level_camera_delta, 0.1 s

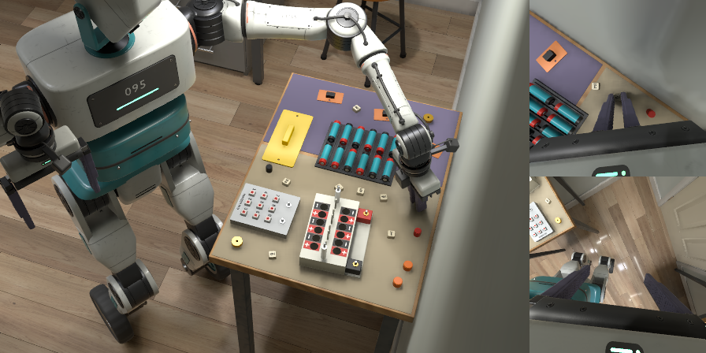R -408 1091 761, 0 100 0, -80 0 -59, 128. L 344 1368 946, 20 98 8, 40 0 -92, 17. Base. Camera 1384, -1 80 60, 100 2 0

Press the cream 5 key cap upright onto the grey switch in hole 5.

L498478501500502500483 B500500500
